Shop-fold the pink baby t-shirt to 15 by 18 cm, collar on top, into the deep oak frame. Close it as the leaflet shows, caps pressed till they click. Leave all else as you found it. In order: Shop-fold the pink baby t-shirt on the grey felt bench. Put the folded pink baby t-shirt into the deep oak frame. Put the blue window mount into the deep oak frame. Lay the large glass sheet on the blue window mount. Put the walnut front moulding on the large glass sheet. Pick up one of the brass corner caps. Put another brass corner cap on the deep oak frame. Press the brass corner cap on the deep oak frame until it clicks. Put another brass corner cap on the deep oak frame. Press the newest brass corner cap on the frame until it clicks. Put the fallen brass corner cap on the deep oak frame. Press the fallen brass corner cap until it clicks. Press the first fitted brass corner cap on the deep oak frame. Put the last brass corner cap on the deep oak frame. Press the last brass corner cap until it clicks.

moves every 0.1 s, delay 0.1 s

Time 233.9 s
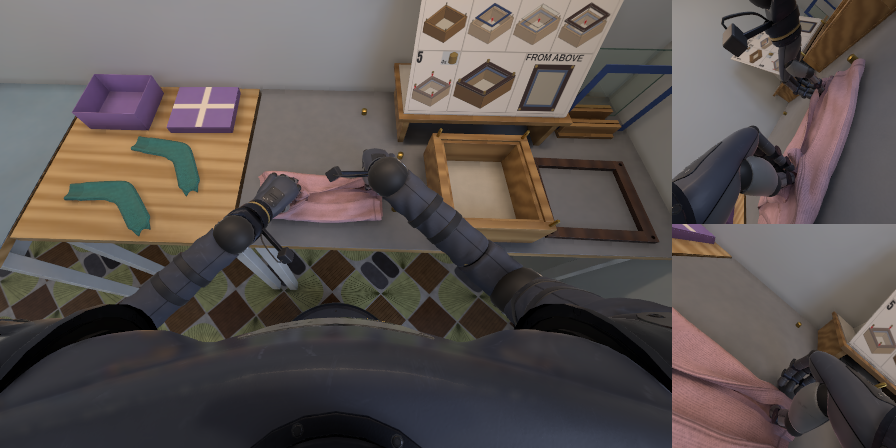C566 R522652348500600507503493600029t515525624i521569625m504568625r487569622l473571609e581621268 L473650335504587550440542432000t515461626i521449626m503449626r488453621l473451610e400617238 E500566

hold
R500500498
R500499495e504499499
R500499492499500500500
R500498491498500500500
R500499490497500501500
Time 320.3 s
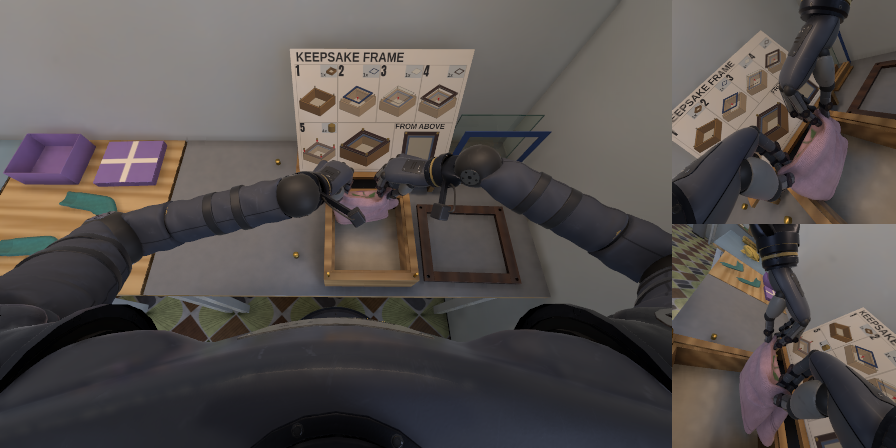C566 R532642331488599507413486548002t516542625i522559627m504560626r487551621l473552609e621591267 L504642331507599512452514413003t515462624i521443627m504443626r487451622l473450609e409604287 E500566

R500501502 L500500503
R500501505 L500501505
R500501507 L500501507
R501501508 L499501508
R500501509 L499501509e500496506
R500502509 L500502509
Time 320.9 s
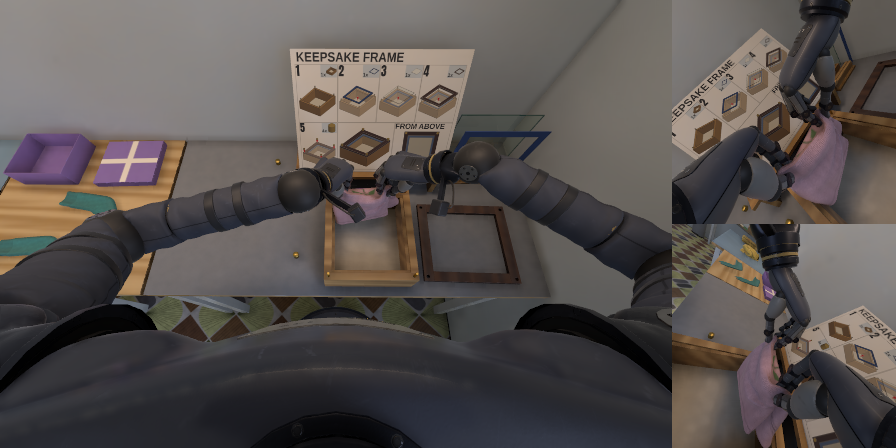C567 R532642333488599507413486548002t516542625i522559627m504560626r487551621l473552609e620592269 L504642333507599512452514413003t515462624i521443627m504443626r487451622l473450609e410604287 E500566

R501505506 L500505506
R502507502 L501507502
R502509499 L501509499
R502510498 L502510498
R505510497 L504510498
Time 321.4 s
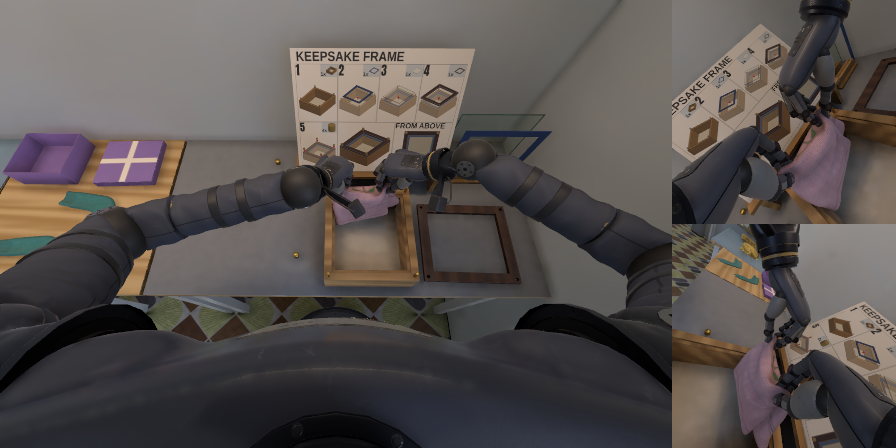C567 R533645336488599507413486548002t516542625i522559627m504560626r487551621l473552609e618593270 L504645336507599512452514413003t515462624i521443627m504443626r487451622l473450609e411604288 E500566

R507508497 L506508498
R509506498 L508506497
R510505497 L509504496
R510503497 L509503497
R509502497 L509502498
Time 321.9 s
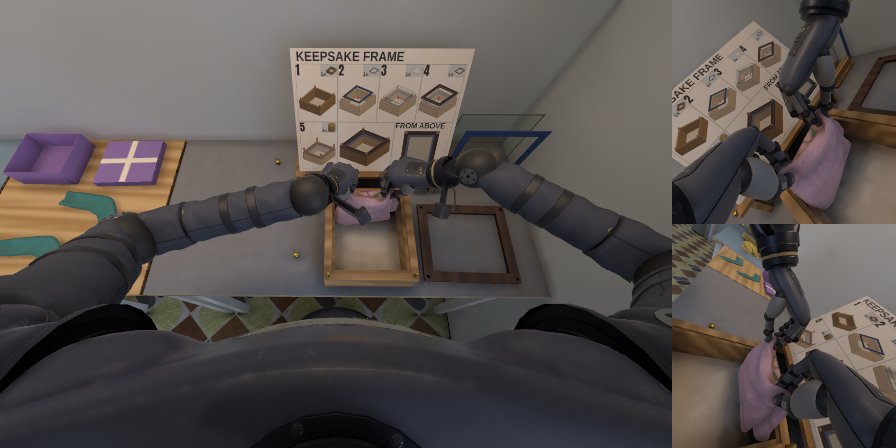C567 R536649334488599507413486548002t516542625i522559627m504560626r487551621l473552609e620592267 L508649335507599512452514413003t515462624i521443627m504443626r487451622l473450609e414606287 E500566

R509502498 L508502498
R508502498 L507502498
R507501498 L506502498
R506501499 L505501498
R503501499
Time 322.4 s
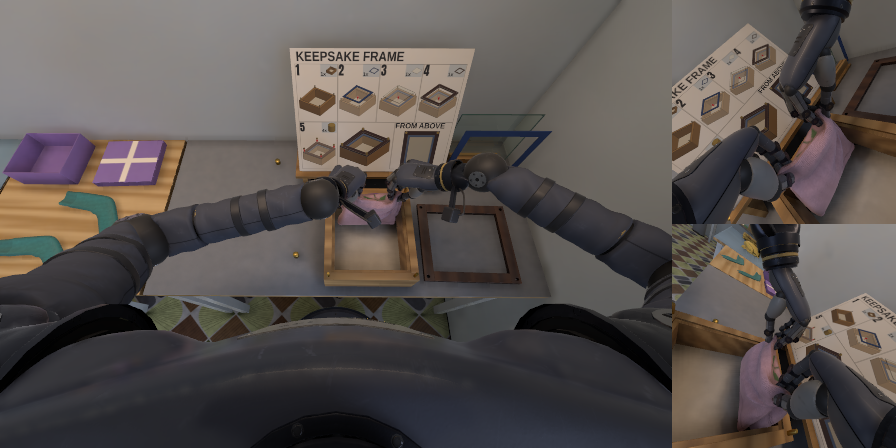C567 R541650333488599507413486548002t516542625i522559627m504560626r487551621l473552609e622590265 L512650334507599512452514413003t515462624i521443627m504443626r487451622l473450609e418608288 E500566

L501500500
hold
hold
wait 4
R500500496 L499501496
R500500492 L499501492
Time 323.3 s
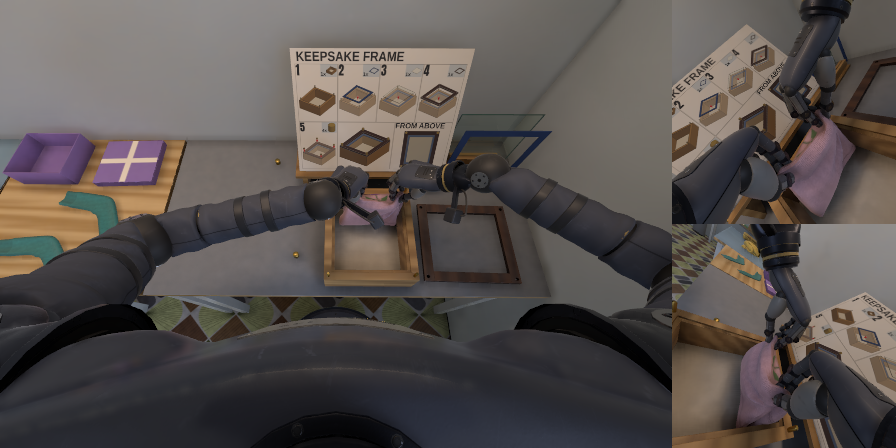C566 R541651333488599507413486548002t516542625i522559627m504560626r487551621l473552609e623590264 L513650333507599512452514413003t515462624i521443627m504443626r487451622l473450609e419608288 E500566

R501501489 L500501489e498500498
R501501488 L501501487
R501502487 L500501487
R501503486 L500504486
R500505486 L500505486
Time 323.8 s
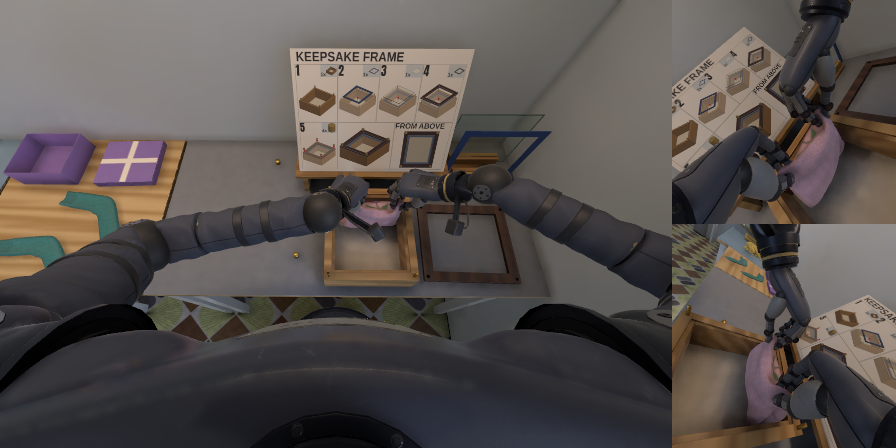C566 R541652327488599507413486548002t516542625i522559627m504560626r487551621l473552609e625589261 L513652327507599512452514413003t515462624i521443627m504443626r487451622l473450609e418610286 E500566

R500508486 L500508486
R500510487 L499509487
R500510487 L499510487
R500510488 L499510488
R500510489 L499511489
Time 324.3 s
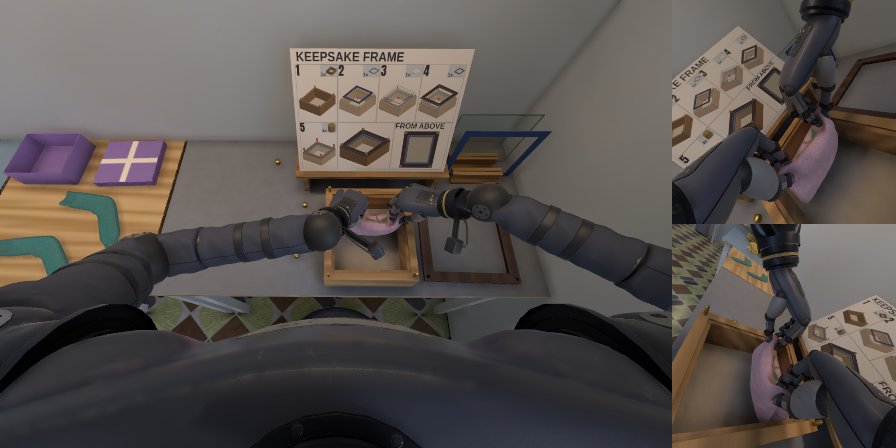C566 R541656320488599507413486548002t516542625i522559627m504560626r487551621l473552609e626589257 L513656320507599512452514413003t515462624i521443627m504443626r487451622l473450609e418613281 E500566

R500510491 L499510490
R500509491 L499509491
R500508492 L499508493
R500507493 L499507494
R500504497
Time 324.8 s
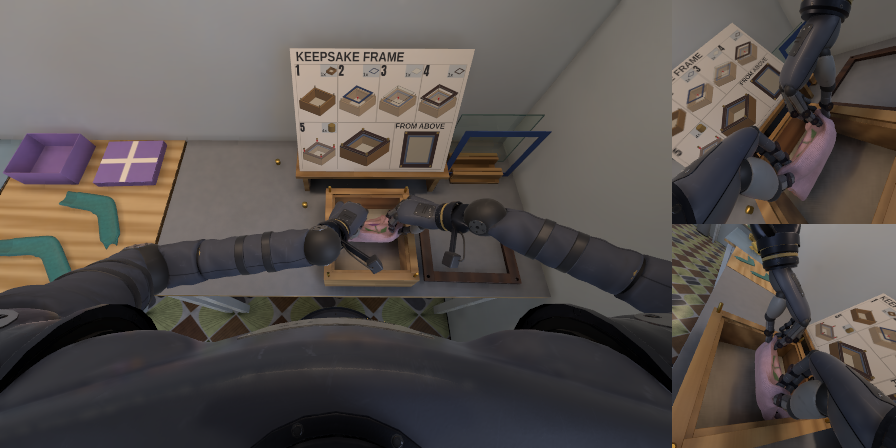C566 R541661315488599507413486548002t516542625i522559627m504560626r487551621l473552609e626590254 L513661315507599513452514413003t515462624i521443627m504443626r487451622l473450609e417615277 E500566

hold
hold
L500500500
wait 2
R500502498 L499502498499500500500
R499505496499500499500 L499505496498500501500e500499502
R498507494499500498500 L499507494
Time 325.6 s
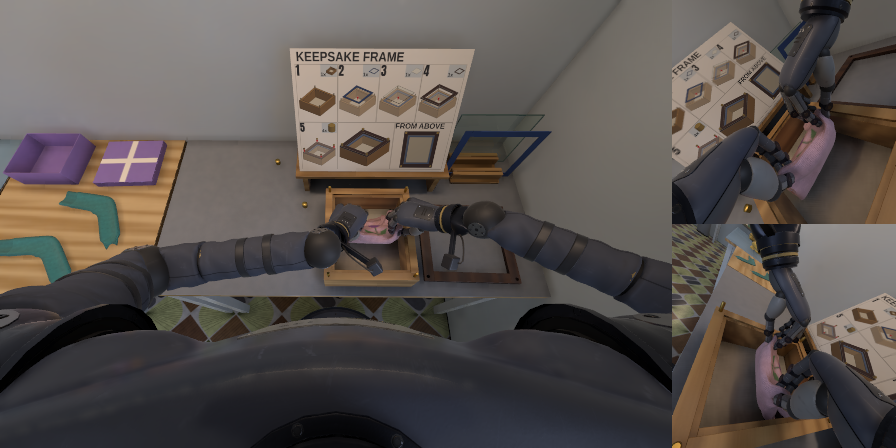C566 R541662314488599507413486548002t516542625i522559627m504560626r487551621l473552609e626590253 L513662314507599512452514413003t515462624i521443627m504443626r487451622l473450609e417616276 E500566

R498508493499500498500 L500507494498500501500
R498508492499500498500 L499508493497500501500
R498509492499500497500 L499509492497500501500
R497509492498500497500 L499510492498500502500
R496510492498500497500 L499510492498500502500
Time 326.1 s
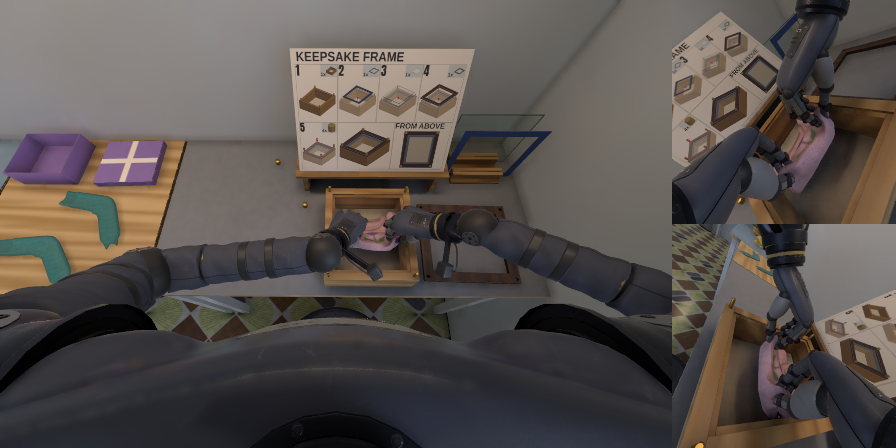C566 R540666310492600505413491548002t516542625i522559627m504560626r487551621l473552609e624593252 L513666311505600508452509413003t515462624i521443627m504443626r487451622l473450609e418616275 E500566

R496510493498500497500 L498509493497500502500
R496510493499500497500 L498509493497500501500
R495509493499500497500 L498509493497500501500
R495508494499500497500 L498509494497500502500
R496507496499500498500 L498507495
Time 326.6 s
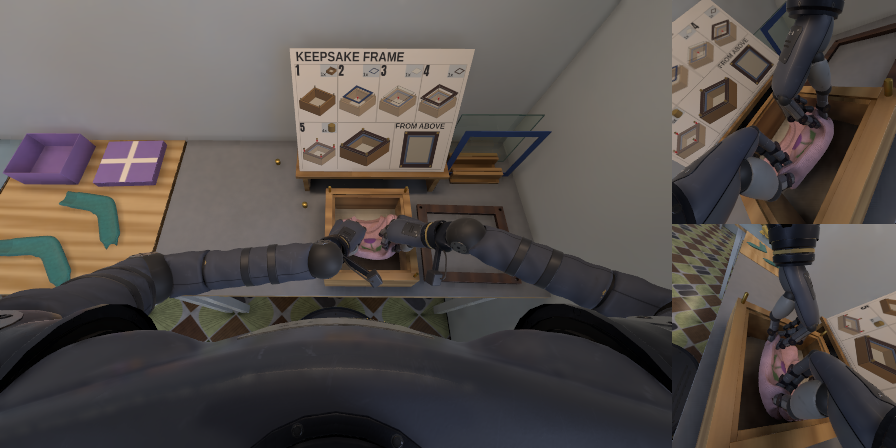C566 R538672306497600502413497548002t516542625i522559627m504559626r487551621l473552609e621598251 L512672307502600503452503413003t515462624i521443627m504443626r487451622l473450609e418618273 E500566

R497506496499500498500 L499506496498500501500
R499503497499500499500 L499503498
hold
R500500500
hold
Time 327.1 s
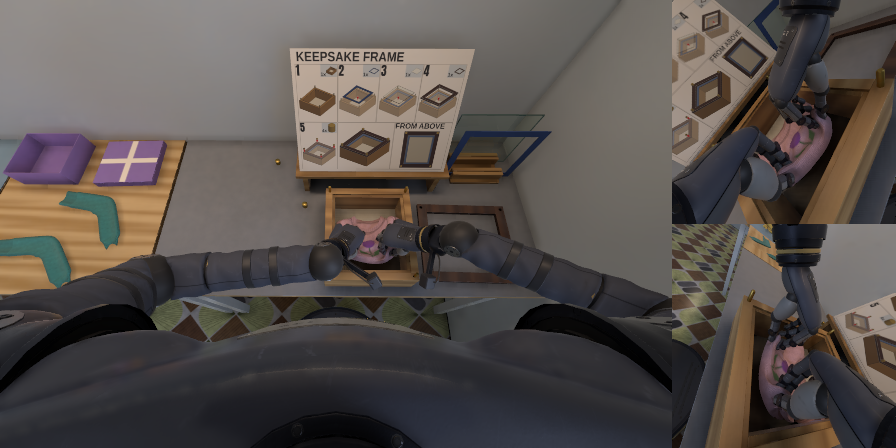C566 R537674305500600500413500549002t516542625i522559627m504559626r487551621l473552609e620600251 L511674305500600500452500412003t515462624i521444627m504444626r487451622l473450609e419618273 E500566

R500499501 L500499501
R500494503 L499494503
R500489505500500501500 L499489505501500499500e497496507
R501485507501500501500 L498485507502500499500e496494508
R501483509501500501500 L498484508
R501482509501500502500 L498482509501500499500
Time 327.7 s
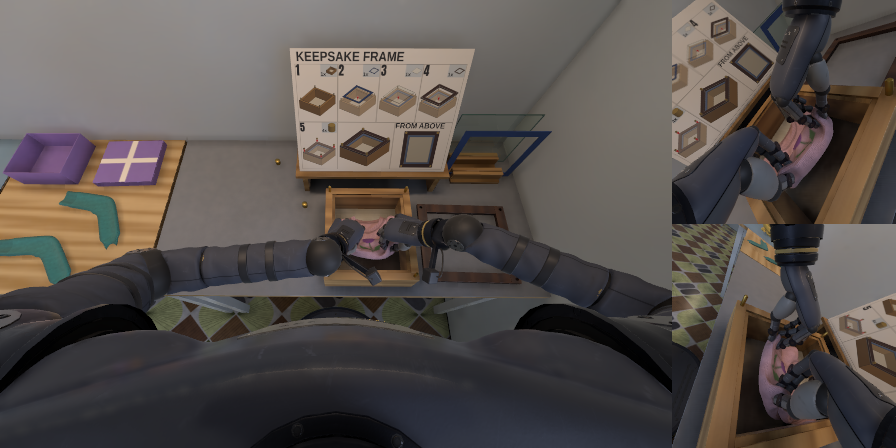C567 R537669307499600501413499549002t516542625i522559627m504559626r487551621l473552609e621598252 L511669307501600502452502413003t515462624i521444627m504443626r487451622l473450609e418617275 E500566

R500481509501500502500 L498481509502500499500
R501479510501500502500 L498479510
R501478511 L498478511502500499500
R500477511501500501500 L498477511
R500476511501500501500 L498476510
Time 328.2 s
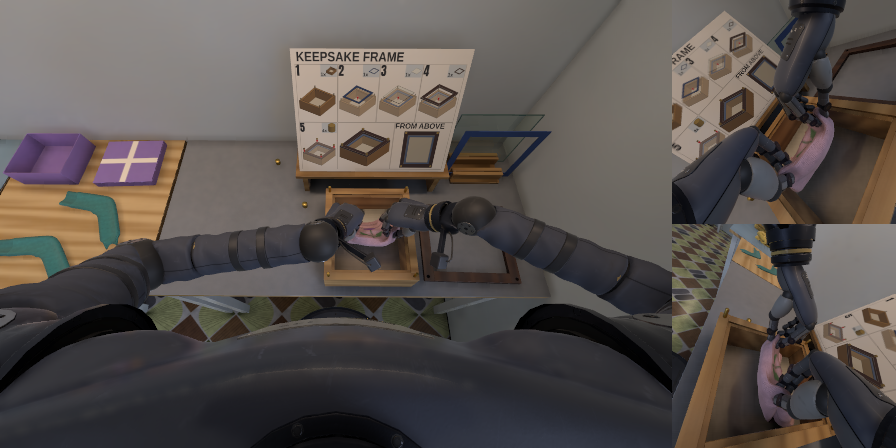C566 R537658313496600502413495549002t516542625i522559627m504559626r487551621l473552609e623594255 L510658313503600505452506413003t515462624i521444627m504443626r487451622l473450609e416614279 E500566

R500474511 L498474511501500500500e499491513
R500474511500500501500 L498473512e498490514
R499473512 L498473512501500499500e499490513
R499472513501500501500 L498473512501500499500e499490512
R498471512501500501500 L497471512e499490512
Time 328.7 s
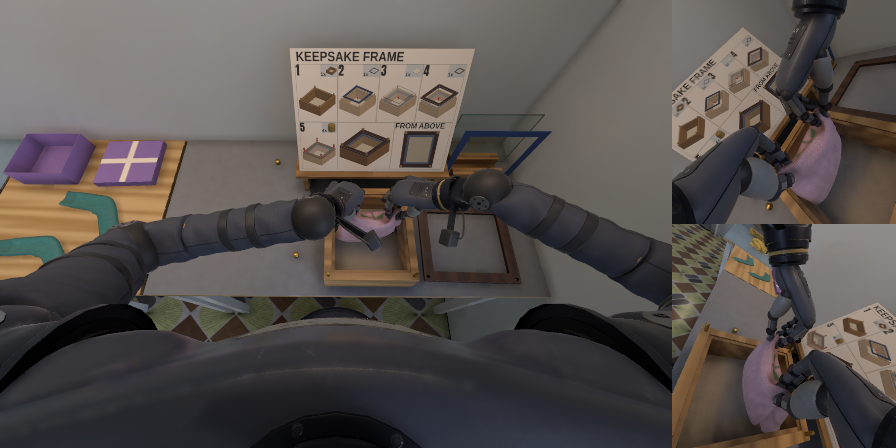C566 R537644319494600504413493549002t516542625i522559627m504559626r487551621l473552609e625590259 L509644319504600506452508413003t515462624i521443627m504443626r487451622l473450609e415609285 E500566

R498471510 L496470511501500500500e499489513
R496469509e501491513 L494469508e498488512
R493468507 L493469507e497487512
R492468506 L492468507
R492468506 L491468507
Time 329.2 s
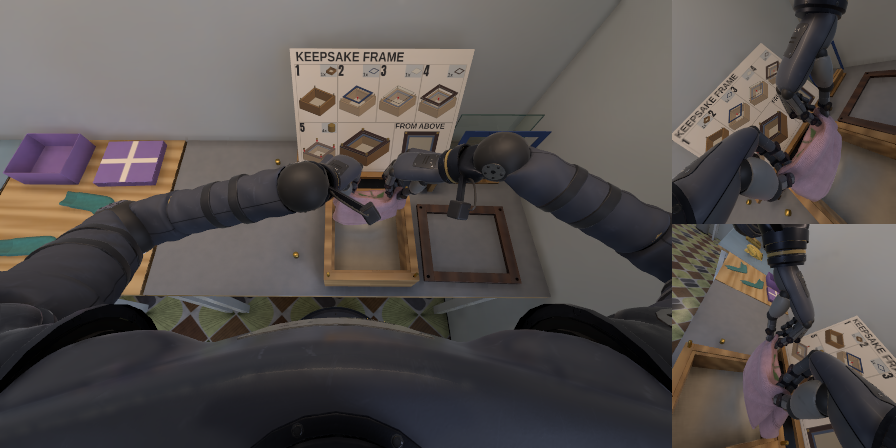C566 R534628324493600504413492549002t516542625i522559627m504559626r487551621l473552609e625586265 L507628324504600508452509413003t515462624i521443627m504443626r487451622l473450609e414603291 E500566

R492468506 L492468506
R492469506 L491469506
R487478506 L486477506
R480487505500501500500 L479487506500501500500
R474495504500502500500 L474495507500502500500
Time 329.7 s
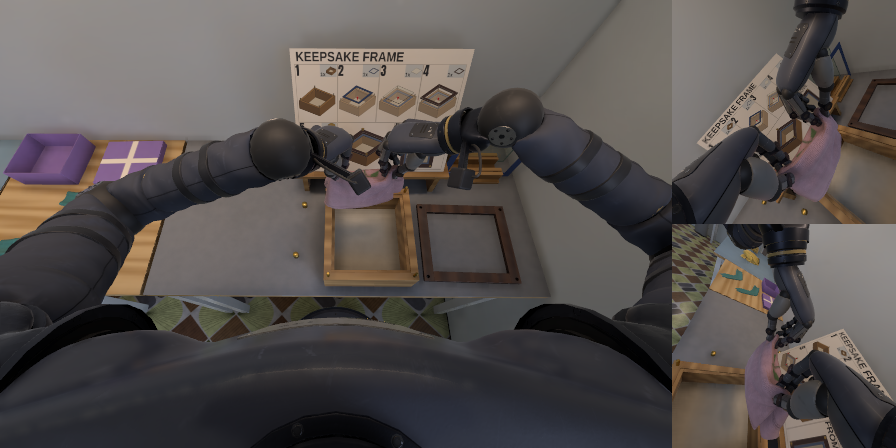C566 R528613327493600504413492549002t516542625i522559627m504559626r487551621l473552609e621585274 L500613327504600508451509413003t515462624i521443627m504443626r487451622l473450609e411596296 E500566

R472498503500503500500 L471498506500503500500
R472499503500503500500 L471500506500503500500
R473500503500503500500 L472501506500503500500e469487485
R473500503500503500500 L473501506
R473500503 L473500506500502500500
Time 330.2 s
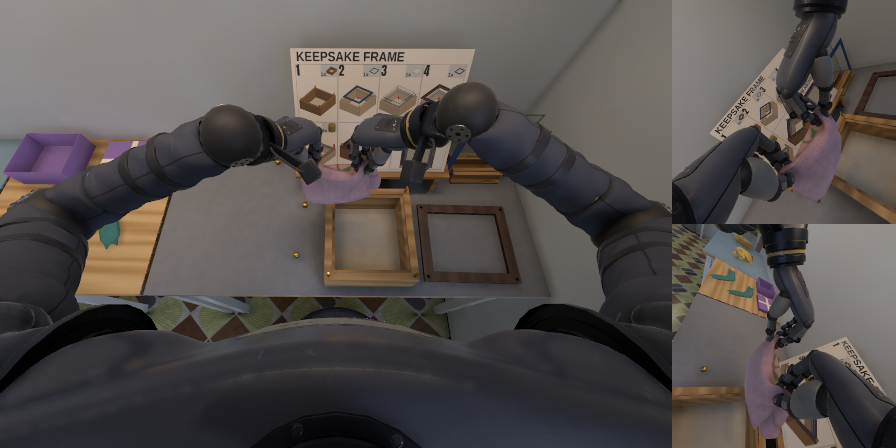C566 R514612329493600504416492553002t516542625i522559627m504559626r487551621l473552609e609591285 L486612331505600508447509416003t515462624i521443627m504443626r487451622l473450609e397591290 E500566

R474500503501502500500 L473500506500503500500
R475500503501503500500 L473500505500503500500
R475500503500503500500 L474500505500502500500
R476500503500502500500 L476501505499502500500
R477500503500502500500 L476501506499502500500
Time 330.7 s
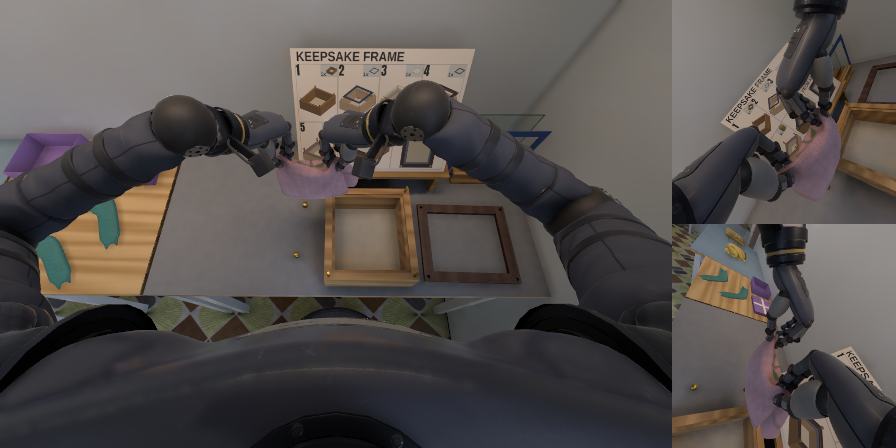C566 R500612331493600505418492557002t516542625i522559627m504559626r487551621l473552609e596595293 L472612334505600507443509418003t515462624i521443627m504444626r487451622l473450609e384584281 E500566

R478500503500502500500 L477500506500502500500
R479501502500502500500 L478500505500502500500
R480501502501502500500 L479500504500502500500
R481500502501502500500 L480501504500502500500
R482500502500502500500 L481501504500502500500
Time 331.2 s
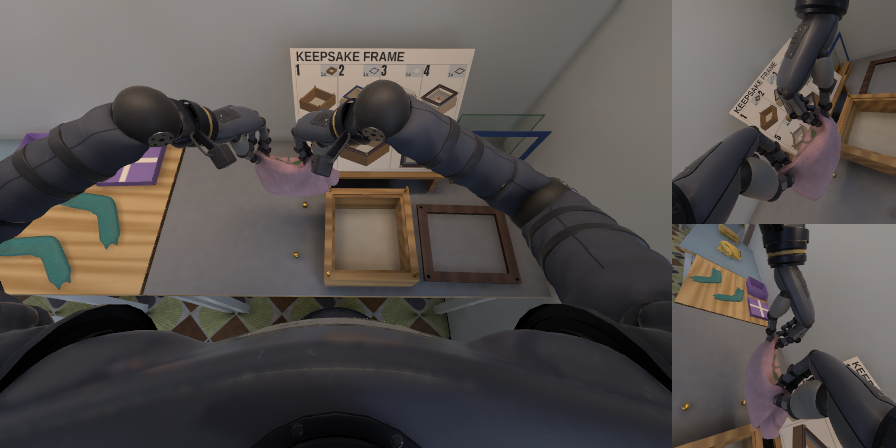C566 R488612332493600505420491560002t516542625i522559627m504559626r487551621l473552609e584597298 L461612336505600507440509420003t515462624i521443627m504444626r487451622l473450609e376578273 E500566

R483500502 L482500504
R484500502500501500500 L484500504500501500500
R486500501500502500500 L485500503500502500500
R488500501 L487500503
R493500500 L492499502
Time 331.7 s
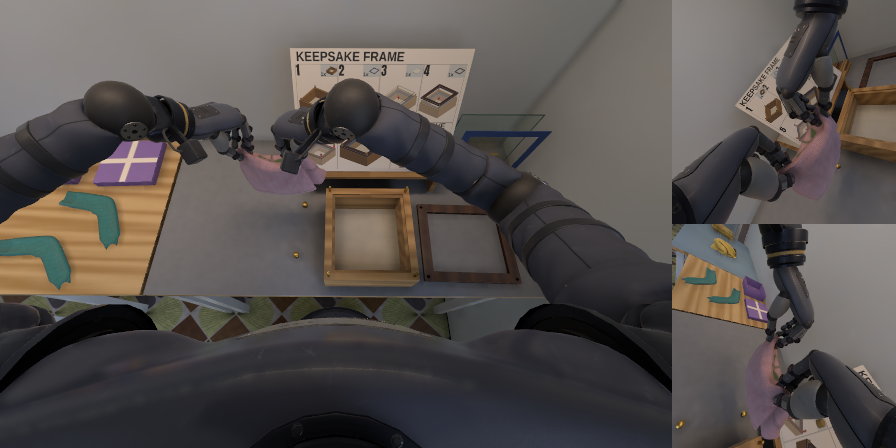C567 R479612333493600505422492562002t516542625i522559627m504559626r487551621l473552609e575597301 L452612338506600507438509422003t515462624i521443627m504444626r487451622l473450609e371573267 E500566

hold
hold
hold
hold
hold
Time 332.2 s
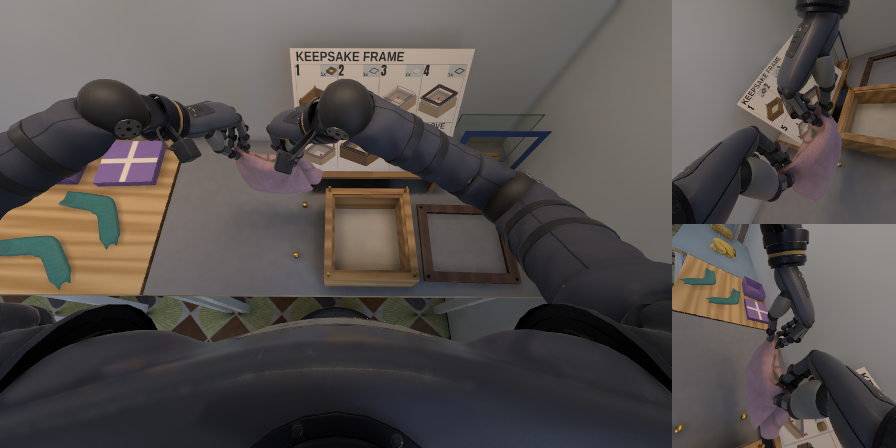C566 R478612333493600505422491563002t516542625i522559627m504559626r487551621l473552609e573597302 L450612339506600507438509422003t515462624i521443627m504444626r487451622l473450609e371572266 E500566

hold
hold
hold
B500500506
B500500521
R499500500 B500500539
